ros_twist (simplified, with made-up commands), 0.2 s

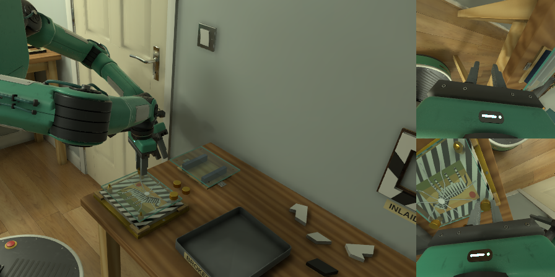R 512 54 861, 0 0 -100, -57 82 0, 24. L 540 273 774, 43 -28 -86, 72 -47 51, 30. Base. Camera 713 -883 1529, 0 87 -49, 99 6 10

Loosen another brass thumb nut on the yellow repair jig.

right_twist: {linear: {x: 0.000, y: 0.000, z: 0.000}, angular: {x: 0.03, y: -0.02, z: -2.22}}
right_gripper: {position: 0.036}
left_twist: {linear: {x: 0.000, y: 0.000, z: 0.000}, angular: {x: 0.00, y: 0.00, z: 0.00}}
left_gripper: {position: 0.030}
cmd_vel: {linear: {x: 0.000, y: 0.000}, angular: {z: 0.00}}
